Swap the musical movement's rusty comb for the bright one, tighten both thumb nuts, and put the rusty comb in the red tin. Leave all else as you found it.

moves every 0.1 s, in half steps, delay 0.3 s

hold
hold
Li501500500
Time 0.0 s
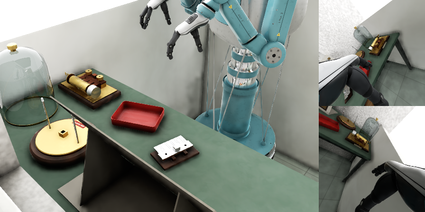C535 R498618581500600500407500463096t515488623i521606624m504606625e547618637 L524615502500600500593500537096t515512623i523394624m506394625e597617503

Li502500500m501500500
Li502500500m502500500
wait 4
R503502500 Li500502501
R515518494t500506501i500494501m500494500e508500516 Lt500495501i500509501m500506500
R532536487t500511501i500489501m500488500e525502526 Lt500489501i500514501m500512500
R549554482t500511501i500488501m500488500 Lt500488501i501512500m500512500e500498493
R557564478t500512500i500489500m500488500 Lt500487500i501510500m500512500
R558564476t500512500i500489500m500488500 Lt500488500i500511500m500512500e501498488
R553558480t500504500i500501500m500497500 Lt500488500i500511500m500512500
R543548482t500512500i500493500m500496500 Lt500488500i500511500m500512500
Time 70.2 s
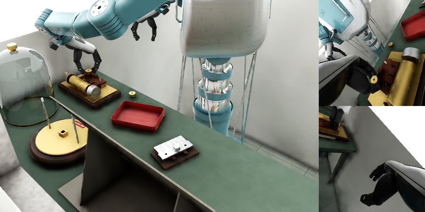C535 R485630571500600500402500522055t515512624i521582626m504582625e566608604 L434636510500600500407500464023t515472624i523435626m506434625e465572467

Lt500498500i500502499m501500500
L498500499t501491498i499506498m500502498
Lt501484496i499510498m500506497
Li499510497
Lt501487496
L500500500500482500500t502485496i498510497m499507498
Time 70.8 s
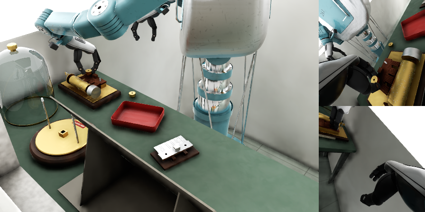C535 R485630571500600500402500522055t515512624i521582626m504582625e566608604 L434636510500600500407500464018t515472624i524439626m506438625e465572467

L500500500500444500500t502483495i497510497m499508497
L500498500500412500500
L500498500500400500500t503482494i498511496e546522409
L497500500500396500500t503481494i498511496m500508496
L498500499500396500500
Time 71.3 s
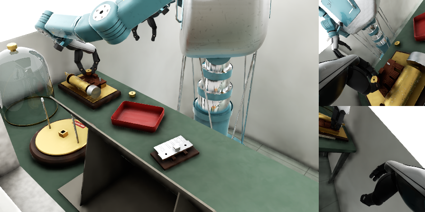C535 R485630571500600500402500522055t515512624i521582626m504582625e566608604 L434636510500600500419500441017t514471624i524440626m506439625e467574462

L498498499500396500500
L498500499502398501500
L498500499502398501500
L498500499502400501500
L498500499502402501500
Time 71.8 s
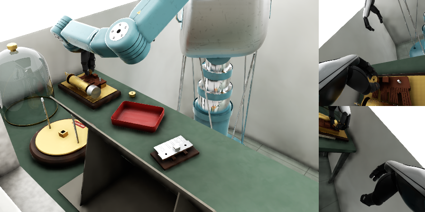C535 R485630571500600500402500522055t515512624i521582626m504582625e566608604 L434636510501600499499499400016t514470624i524440626m506438625e481579441

L500500500499400502500
L500500500499398502500t506482495i498512496
L498500499499396502500
L500500497500396500500
L501500498500396500500
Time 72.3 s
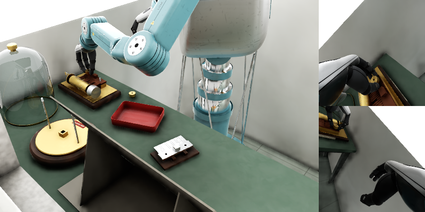C535 R485630571500600500402500522055t515512624i521582626m504582625e566608604 L434636510501600499578499437016t513470624i524440626m506438625e493585435

L500500500499396502500
L500500500497398500500
L500498500497414500500
L503498500497452500500
hold
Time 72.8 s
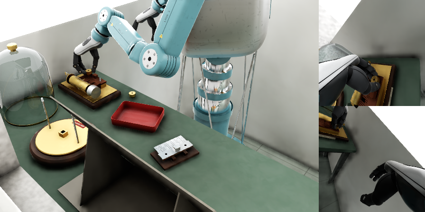C535 R485630571500600500402500522055t515512624i521582626m504582625e566608604 L434636510500600501597500526016t516471624i525440626m506439625e501600455

L502500501500498500500
hold
hold
L500496500t502484495i497510496m499506498
L500492500t501493498i499504498m500503499
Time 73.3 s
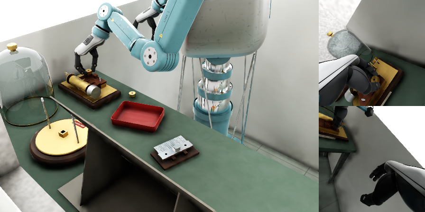C535 R485630571500600500402500522055t515512624i521582626m504582625e566608604 L434636510500600500584500555016t516471624i525440626m506439625e501603469

L501486498t500501500i501500500m501500500
L500484500500508500500t500501500i500499500m500499500
L500486500500542500500t500501500i500499500m500498500e493490452
L500494500500578500500t500502500i499497500m500497500e496480412
L501498498500598500500t500506500i499490500m500493500
L502498501501604498500t500504500i499492500
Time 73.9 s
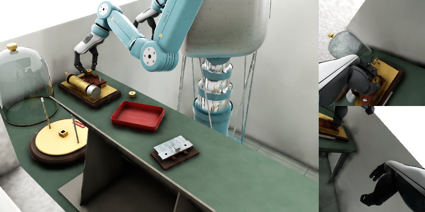C535 R485630571500600500402500522055t515512624i521582626m504582625e566608604 L434634510500600500585500553019t516472624i525439626m507438625e501603468

L502498501501604498500
L500496500501604498500
L501496498501604498500t499500500m500499500
L501496498503602500500
L500498500503602500500
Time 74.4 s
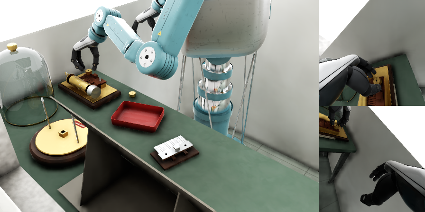C535 R485630571500600500402500522055t515512624i521582626m504582625e566608604 L434633510500600499596500473031t516476624i524430626m507431625e499594444

L498500499501602498500
L497500498501602498500
L497502500502602497500
L499502502502602497500
L500502503501604498500
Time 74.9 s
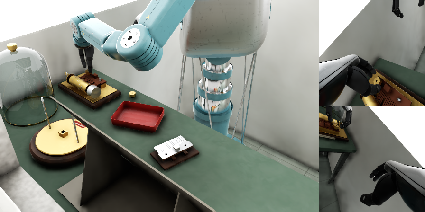C535 R485630571500600500402500522055t515512624i521582626m504582625e566608604 L434632510500600498536499407032t515476624i524430626m507430625e487579434

L502502501500604500500
L502502501500602500500
L500504500500602500500
L500504500498596499500
L500510500498562499500
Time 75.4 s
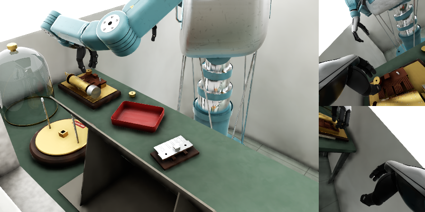C535 R485630571500600500402500522055t515512624i521582626m504582625e566608604 L434633510500600500446500416032t515476624i524430626m507430625e473576449

L500518500
L501516498
L500506500497500500500
hold
hold
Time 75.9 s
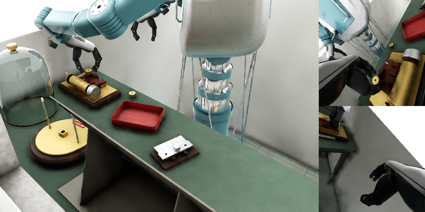C535 R485630571500600500402500522055t515512624i521582626m504582625e566608604 L434635510500600501406501465032t515476624i524430626m507430625e465572466

hold
Lt500495500i500507499m500505500
hold
Lt500495500i500506500m500505500
Lt500496500i500504500m500505500
Lt500498500i500505500m500505500
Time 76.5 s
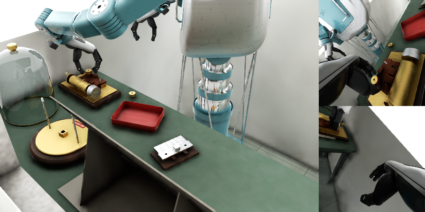C535 R485630571500600500402500522055t515512624i521582626m504582625e566608604 L434636510500600500406500465029t515475624i524431626m507431625e465572467

Lt500501500i500501500m500505500
Lt501495499i499502499m500501499
Lt501487497i499506498m500504498
Lt502484495i499507497m499505497
Lt501486496i499507498
L500500500500478500500t502486496i498508498m500507497
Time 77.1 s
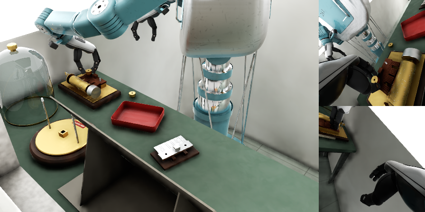C535 R485630571500600500402500522055t515512624i521582626m504582625e566608604 L434636510500600500406500465019t515472625i524437626m507438626e465572467

L502500501500438500500
L502502501502408501500m500506498
L501502498502398501500t502485496e546524405
L501500498500398500500t502483495i499509497m499507497
L500502500500398500500t503481494i499510497m499508497
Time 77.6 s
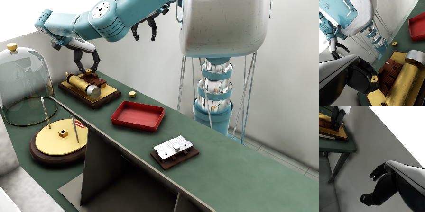C535 R485630571500600500402500522055t515512624i521582626m504582625e566608604 L434636510500600499415500447017t515470624i524438625m507438625e467574462

L500502500502398501500t503481494i498511497m500509497
L500502500502398501500
L500502500502398501500
L501502498502400501500
L501502498502402501500
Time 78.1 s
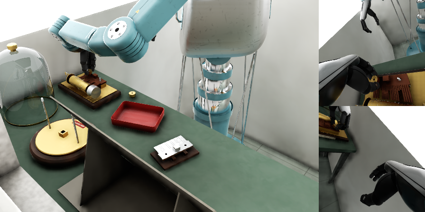C535 R485630571500600500402500522055t515512624i521582626m504582625e566608604 L434636510500600499492499400016t514469624i524438626m506439625e481579440

L500502500500400500500
L500502500500398500500
L500502500499398502500
L500502500499396502500
L500502500499396502500
